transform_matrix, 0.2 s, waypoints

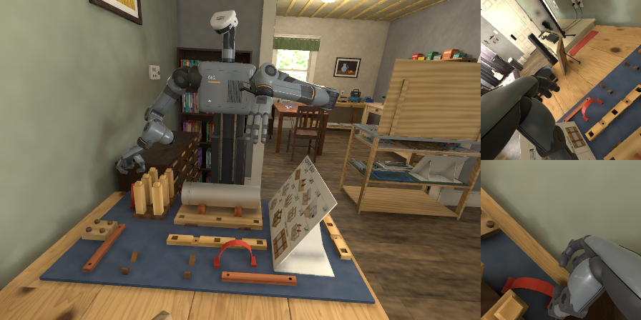R 385 -377 877, -1 1 -100, 20 -98 -1, 20, tips 17 21 107, 26 71 109, 6 44 75, -13 40 66. L 539 160 1126, 0 1 -100, -99 10 1, 96, tips 16 23 117, 30 -116 117, 6 -117 119, -19 -117 115. Base. Camera 1332 159 1322, -94 -5 -34, -7 100 5
right matrix: 0.980 0.197 -0.011 0.385 0.197 -0.980 0.011 -0.377 -0.008 -0.013 -1.000 0.877; gripper: 0.020; thumb: 0.017 0.021 0.107; index: 0.026 0.071 0.109; middle: 0.006 0.044 0.075; ring: -0.013 0.040 0.066
left matrix: -0.100 -0.995 -0.005 0.539 -0.995 0.100 0.007 0.160 -0.006 0.005 -1.000 1.126; gripper: 0.096; thumb: 0.016 0.023 0.117; index: 0.030 -0.116 0.117; middle: 0.006 -0.117 0.119; ring: -0.019 -0.117 0.115
base: 0.000 0.000 0.000

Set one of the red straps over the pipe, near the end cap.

right matrix: 0.984 0.181 0.000 0.383 0.181 -0.983 0.004 -0.380 0.001 -0.004 -1.000 0.848; index: 0.026 0.072 0.109; middle: 0.006 0.044 0.074
left matrix: -0.100 -0.995 -0.005 0.540 -0.995 0.100 0.007 0.160 -0.007 0.006 -1.000 1.125; thumb: 0.017 0.024 0.116; index: 0.030 -0.117 0.117
